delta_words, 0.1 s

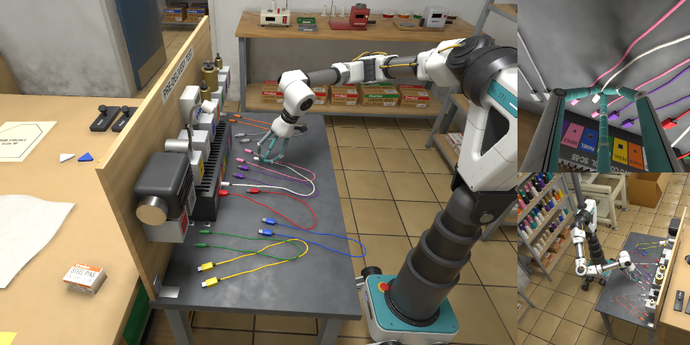R 28 727 944, -37 93 9, -24 0 -97, 4, tips 0 -12 200, 4 3 200, -8 4 200. Base. Camera 740, 0 64 77, 100 -1 0

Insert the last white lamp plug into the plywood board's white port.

R down 1 away 1 tipaway 0 close 2t500500500i497497500m499501500
